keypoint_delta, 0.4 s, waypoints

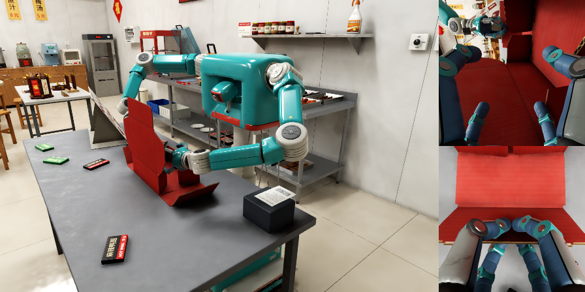R -384 490 1302, 35 82 -46, -91 41 5, 7, tips 0 -10 123, 10 0 124, 0 10 124, -10 0 124. L -183 429 1024, -58 25 77, 66 70 27, 88, tips 0 51 123, 50 0 123, 0 -50 123, -50 0 124. Base. Camera 547, 0 35 94, 100 1 0

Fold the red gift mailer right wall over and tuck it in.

R505495491488511510500504511t500517490i476500484m500475484r523500484 L500511499506504501497501498t500503500i500500500m500500500r476500494
